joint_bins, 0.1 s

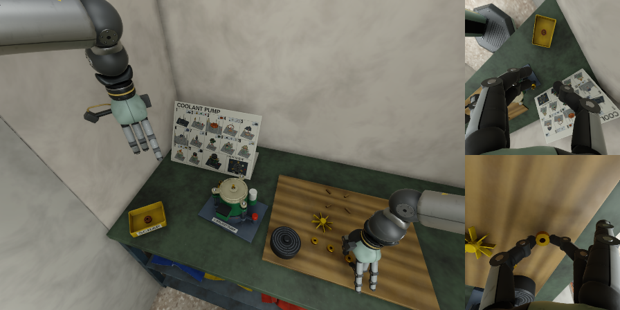R joints 79 72 -118 112 -55 -17 -62, 368 -395 891, 0 0 -100, -99 -13 0, 19, tips 0 -19 145, 23 89 140, 0 18 146, -23 88 141. L joints 126 31 -126 87 -76 31 -10, 588 248 1225, 0 0 -100, 87 49 0, 35, tips 0 27 145, 23 -26 146, 0 -26 146, -23 -103 129. Torso joints 889. Base. Head -1 45. Camera 136 -4 1618, 70 -1 -71, -2 -100 0

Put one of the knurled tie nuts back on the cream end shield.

132 121 132 133 119 129 125 9 128 128 128 128 128 128 128 128 128 128 128 128 128 128 128 128 128 128 128 71 128 128 128 128 128 128 128 128 128 128 128 128 128 128 128 128 128 128
